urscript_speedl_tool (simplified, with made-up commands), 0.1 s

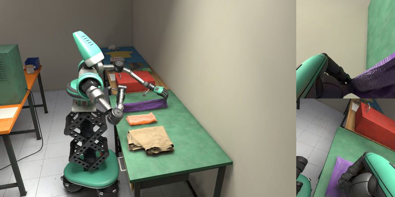R -261 925 1849, -19 98 3, -6 -5 100, 0, tips 14 43 124, 21 49 125, 2 48 126, -13 47 122, -28 49 110. L 179 925 1958, 73 68 9, -49 42 77, 0, tips 16 -38 125, 21 -52 126, 4 -50 125, -13 -47 122, -27 -49 109. Base. Camera 1841, 0 43 90, 100 -1 0

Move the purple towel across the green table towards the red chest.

right: speedl(in_tool([0.008, 0.097, 0.049, 0.28, -0.01, 0.05]), a=5)
right: rq_move(254)
right: set_thumb([0.000, 0.000, 0.000])
right: set_index([0.000, 0.000, 0.000])
right: set_middle([0.000, 0.000, 0.000])
right: set_ring([0.000, 0.000, 0.000])
right: set_little([0.000, 0.000, 0.000])
left: speedl(in_tool([-0.016, 0.095, 0.023, 0.12, 0.07, 0.01]), a=5)
left: rq_move(255)
left: set_thumb([0.000, 0.000, 0.000])
left: set_index([0.000, 0.000, 0.000])
left: set_middle([0.000, 0.000, 0.000])
left: set_ring([0.000, 0.000, 0.000])
left: set_little([0.000, 0.000, 0.000])
set_base([0.000, 0.000, 0.00])
